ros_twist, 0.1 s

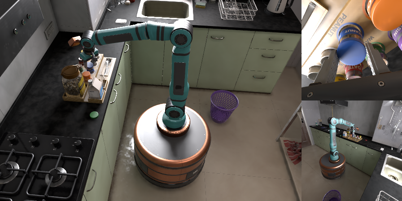R 92 605 917, 13 20 -97, -83 55 0, 49. Base. Camera -1121 21 1953, 68 9 -73, 15 -99 2

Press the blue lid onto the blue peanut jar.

twist: {linear: {x: 0.005, y: 0.004, z: -0.031}, angular: {x: -0.49, y: 0.33, z: 0.00}}
gripper: {position: 0.037}
cmd_vel: {linear: {x: 0.000, y: 0.000}, angular: {z: 0.00}}
